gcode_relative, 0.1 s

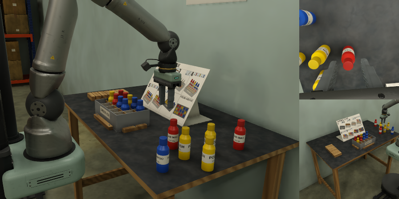R 446 -91 189, 0 1 -100, 0 100 1, 42. Base. Camera -97 -867 482, 50 82 -28, 86 -52 1

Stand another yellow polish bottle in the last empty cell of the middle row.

G91 G1 X5.6 Y-22.0 Z-5.3
